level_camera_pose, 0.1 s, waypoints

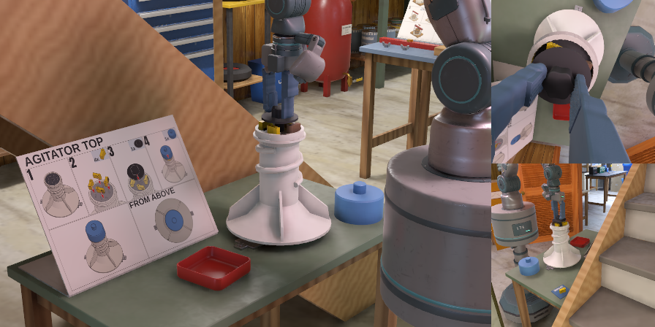R 88 480 1694, -1 100 0, 69 1 -72, 36. Base. Camera 778, 0 34 94, 100 0 0
R522620674499600500569501428036 B500500500

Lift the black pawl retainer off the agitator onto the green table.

R522616674499600500569501428000
